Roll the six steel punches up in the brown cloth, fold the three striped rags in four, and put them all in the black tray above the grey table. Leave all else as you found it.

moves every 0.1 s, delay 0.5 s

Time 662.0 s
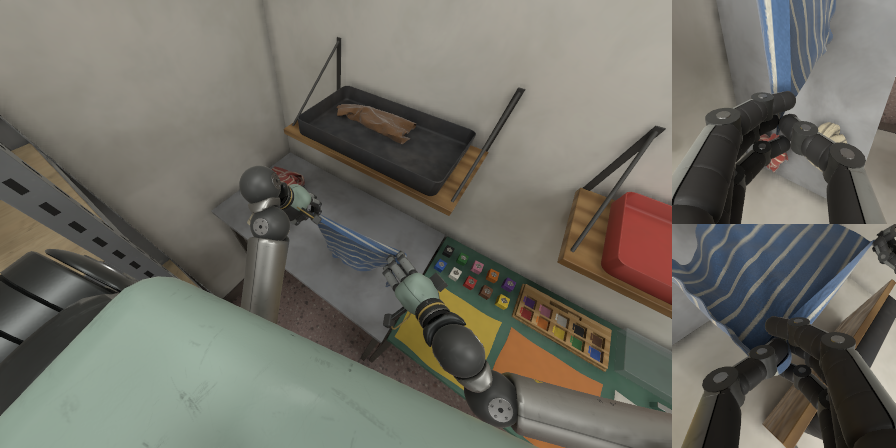C555 R535636315475541588435426517000t500495645i523494643m500510650r477496645e626598229 L479637355530586541441551437000t500505645i523500645m500488649r477500645e457638259 E523554

R500500499498502519500
R500500499497503519500
R499500499496504517500
R500499499494504516500
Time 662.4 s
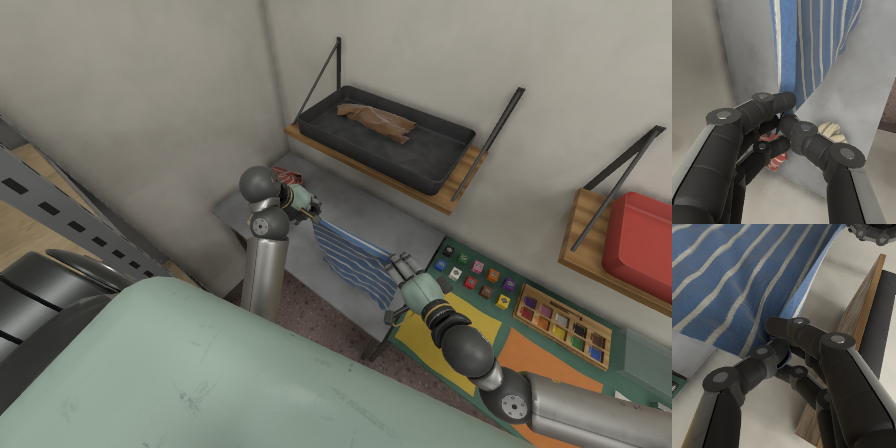C555 R535636315467537587460411522000t500495645i523494643m500510650r477494644e629595227 L479637355530586541441551437000t500505645i523501645m500488649r477500645e457638259 E523554

R500499499492504516500
R500499499491505516500
R500499499491505515500
R499499499491505515500e504494502
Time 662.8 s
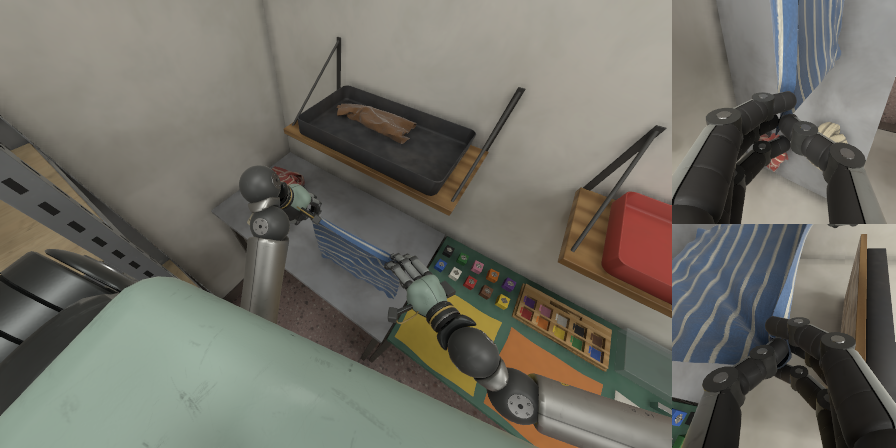C555 R535636315462530587487405528000t500495645i523494643m500510650r477494644e629594224 L479637355530586541441551437000t500505645i523501645m500488649r477500645e457638259 E523554

R500499499491505515500
R500499499491505515500
R500499499491505515500
R500499499491504516500
